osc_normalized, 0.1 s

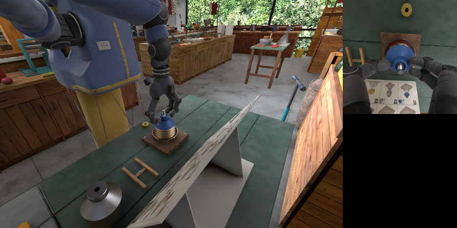R 627 -148 114, -1 0 -100, 5 100 0, 43, tips 0 -34 158, 15 32 160, -15 32 160. Base. Camera 977 -547 452, -53 67 -52, 80 60 -3

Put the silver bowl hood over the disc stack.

[-0.003, 0.003, 0.041, 0.000, 0.000, 0.000, 0.42, 0.000, 0.000, 0.000, 0.000, 0.000, 0.000, 0.000, 0.000, 0.000, 0.000, 0.000, 0.000]
